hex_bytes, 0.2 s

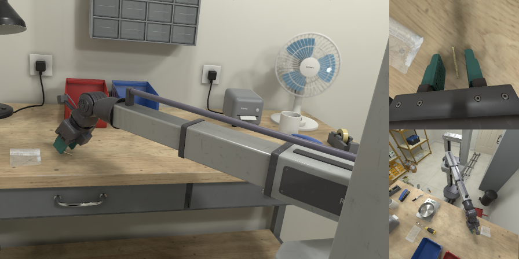R -336 470 1079, -51 82 26, 45 -1 89, 34. Base. Camera 498, 4 33 94, 99 -11 0

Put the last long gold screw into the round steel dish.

81B80385480076C7FFFF9800800800
